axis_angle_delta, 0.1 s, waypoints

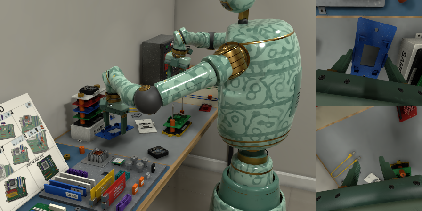R 420 -158 161, 16 -1 -99, -99 7 -16, 47. L 507 277 66, 1 0 -100, 97 -23 1, 75. Base. Camera -210 1570 698, 36 -87 -34, -92 -38 1

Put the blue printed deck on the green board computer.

right position: 0.1 -0.1 0.0; rotation: 0.87 0.36 -0.34 0.3
left position: -1.5 -2.6 3.3; rotation: 0.30 0.70 -0.65 0.9; gripper: 7.0
base: 0.0 0.0 0.0
